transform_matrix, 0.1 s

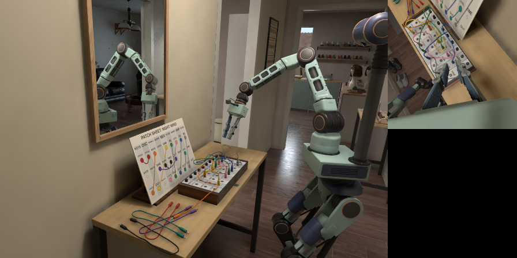R 510 -122 1004, 32 34 -88, 73 -68 1, 24. Base. Camera 578 1355 1450, 8 -96 -28, -100 -9 3
matrix: 0.597 0.734 0.324 0.510 0.650 -0.679 0.340 -0.122 0.470 0.008 -0.883 1.004; gripper: 0.024
base: 0.000 0.000 0.000

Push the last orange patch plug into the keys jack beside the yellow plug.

matrix: 0.597 0.734 0.324 0.510 0.651 -0.679 0.340 -0.122 0.469 0.008 -0.883 1.004
base: 0.011 0.031 0.000
